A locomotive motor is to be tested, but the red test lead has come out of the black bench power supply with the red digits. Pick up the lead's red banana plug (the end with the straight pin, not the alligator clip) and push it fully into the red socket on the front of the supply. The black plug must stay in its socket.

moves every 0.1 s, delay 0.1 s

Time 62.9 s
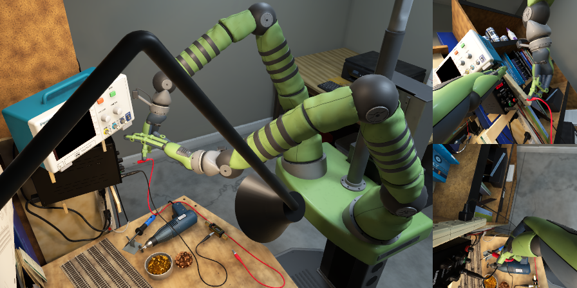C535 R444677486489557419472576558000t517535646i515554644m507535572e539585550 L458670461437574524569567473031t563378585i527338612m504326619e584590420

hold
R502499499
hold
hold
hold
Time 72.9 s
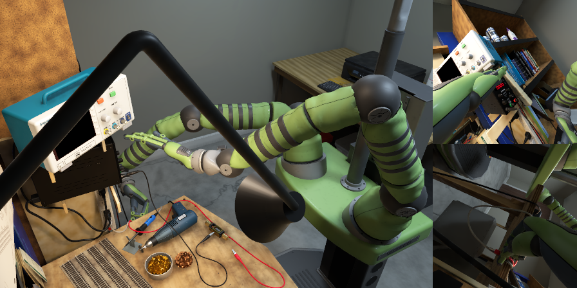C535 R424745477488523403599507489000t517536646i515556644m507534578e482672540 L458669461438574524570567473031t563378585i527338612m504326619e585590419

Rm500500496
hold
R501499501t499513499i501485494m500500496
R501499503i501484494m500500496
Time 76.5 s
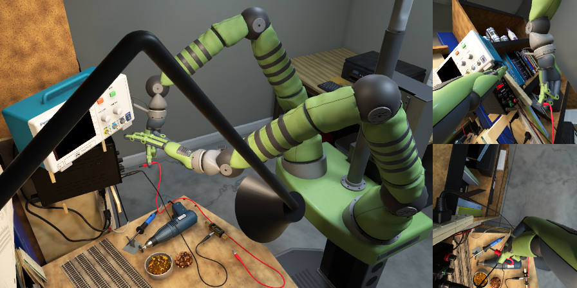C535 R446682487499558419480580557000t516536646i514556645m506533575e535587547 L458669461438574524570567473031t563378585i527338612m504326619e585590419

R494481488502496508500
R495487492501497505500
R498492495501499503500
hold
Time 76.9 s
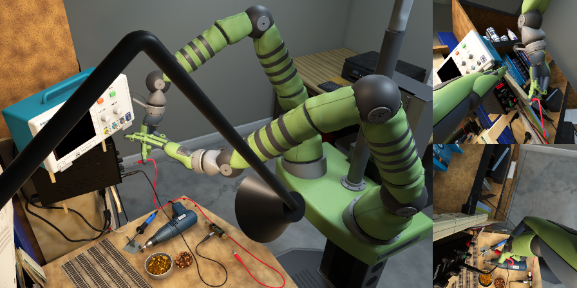C535 R444677483498560420472577558000t516536646i514556645m506533575e536586546 L458669461438574524570567473031t563378585i527338612m504326619e585590419

R501498499500500501500
hold
hold
hold
R500499500 L495497502
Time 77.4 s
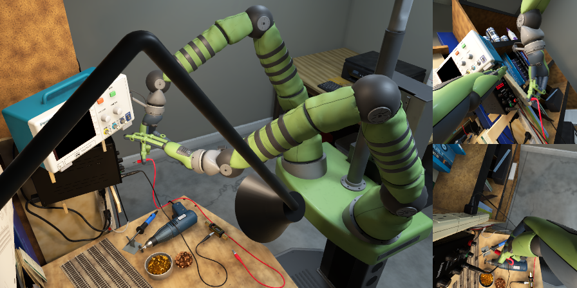C535 R444676483498560420471576558000t516536646i514556645m506533575e536586546 L458669461438574524570567473031t563378585i527338612m504326619e585590419

R499498499500499500500 L488495505
R497498498500498500500 L479493509
R495498498500496501500 L473492511501500501500
R494499498499496501500 L470492512
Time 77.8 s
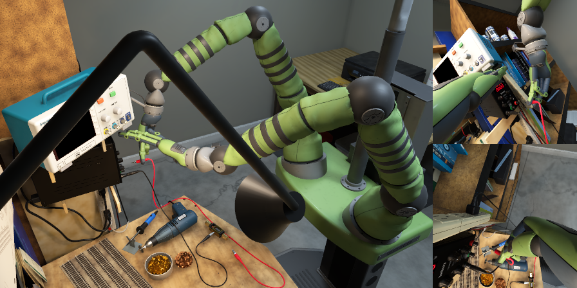C535 R442676483499560420470576557000t516536646i514556645m506533575e535587545 L451668463438574524569567473031t563378585i527338612m504326619e580592421

R494498497499496502500 L471496511500500500500
R494498497499496501500 L480503508499500498500
R494498497500496501500 L490511504498500496500
R494498497500496501500 L498518501497500494500
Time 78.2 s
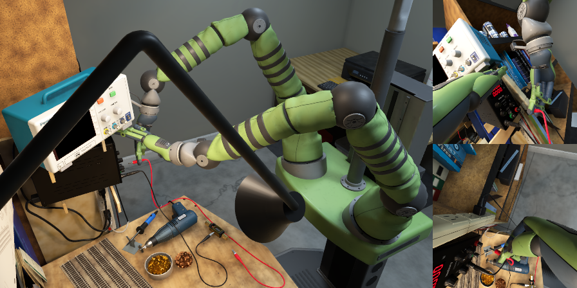C535 R440676482503559419466577555000t516536646i514556645m506533575e533588545 L443669467439576523571565473032t563378585i527338612m504326618e574596423

R494497497499496502500 L503521499497500492500
R495498498499497501500 L504522498497500492500m500503504
R496499499499498501500 L504521499497500492500m500506508
L503518499m500509513
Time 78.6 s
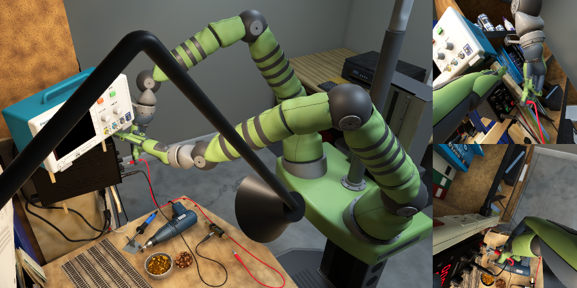C535 R438675481505558419463576552000t516536646i514556645m506533575e530589544 L443673466443579521574561471038t563378585i527338612m504313600e573597423

Lm499513519
Lm500516524
Lm500520528
Lm500521529
L503513499m500523531
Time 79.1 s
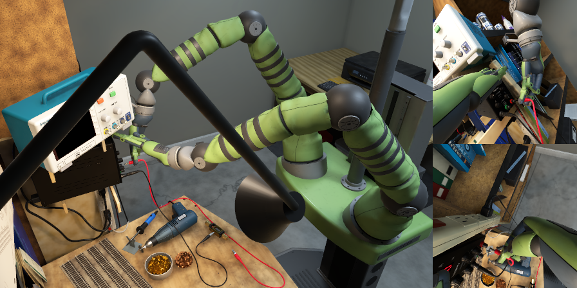C535 R437676481505558419462576552000t516536646i514556645m506533575e530589544 L443673466443579521574561471039t563378585i527338612m504312598e572597423

R500499499 L503515499m500525532
R499499498 L503517499m500527533
R497499497 L503518500m500529534
R495499496 Lm500530535
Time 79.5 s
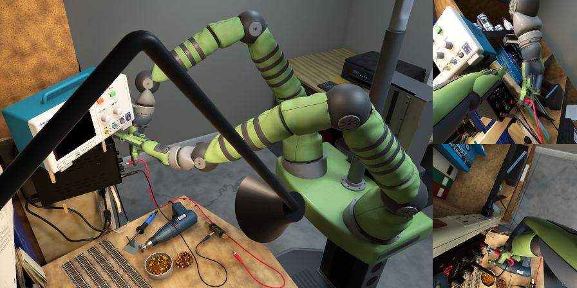C535 R437676480505558419462576552000t516536646i514556645m506533575e530590543 L443673466442578521573562471038t563378585i527338612m504314601e572597424

R493499496 Lm500533537
R493499496 L504518499m500535538
R494499496 Lm500537539
R495499497 L504519499m501537538
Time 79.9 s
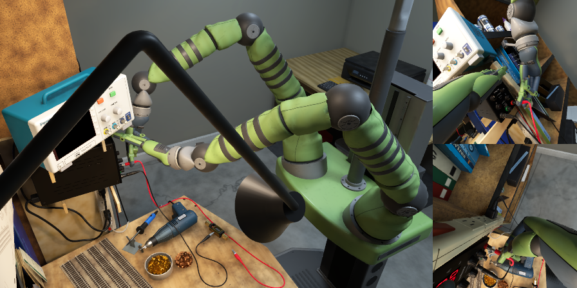C535 R434676479505558419462576552000t516536646i514556645m506533575e527591541 L443673466441578522572563471037t563378585i527338612m503315603e572597424

R496499498 Lm501537538
R498499498 Lm501538537
Lm501537537
hold
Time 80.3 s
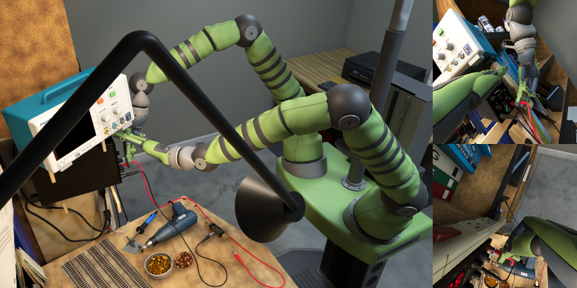C535 R433676478505558419462576552000t516536646i514556645m506533575e526592541 L443672466440577522572563471036t563378585i527338612m504316605e572597424

Lm501538537
L504521499498500490500
hold
hold
R500499500t500516498i503481492m500500496 L504520499
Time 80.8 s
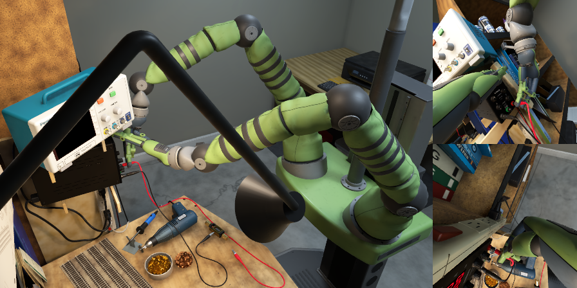C535 R433676478505558419462576552000t516536646i514557645m506533575e526592541 L443672466441577522572563472036t563378585i527338612m504316605e572597423

R500498500t500525496i504474488
R499498499t500526495i504473487
R498498498m501500496
R496499497
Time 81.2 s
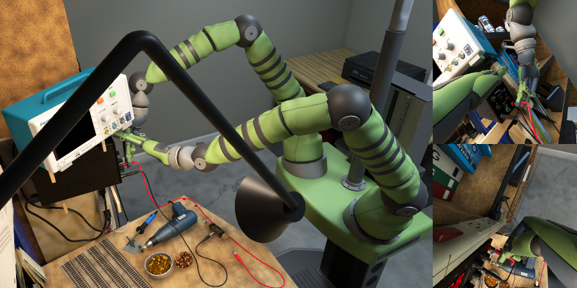C535 R432676478506558419462576552000t515538646i514557644m506533573e526592540 L443672466441578522572563472036t563378585i527338612m504316605e572597423

R496499498
R496499498 L504520499
hold
hold
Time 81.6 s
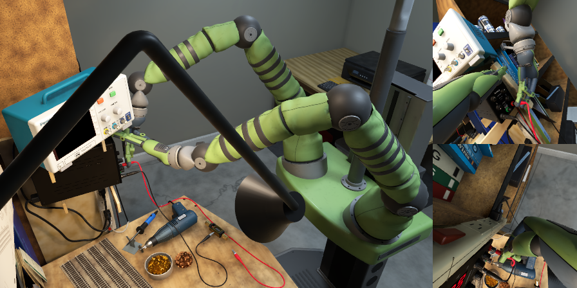C535 R432676478506558419463577552000t514538645i513556644m507533573e526593540 L443672466441578522572563472036t563378585i527338612m504317605e572597423

hold
Rt503530494i506469484m500500496 L504520499
R496498497t504533493i507466482
R495498497t504534493 L505520500
R494498497500500501500i506465482
